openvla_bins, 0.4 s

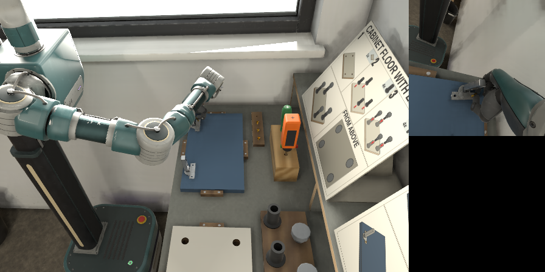R -26 -67 1243, 25 64 73, -84 -24 50, 0, tips 18 36 106, 19 55 108, 7 44 68, -10 41 60, -21 40 54. Base. Camera 851, -6 -71 -70

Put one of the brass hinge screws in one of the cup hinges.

129 129 128 128 128 128 0 128 128 128 128 128 128 128 128 128 128 128 128 128 128 128 128 128 128
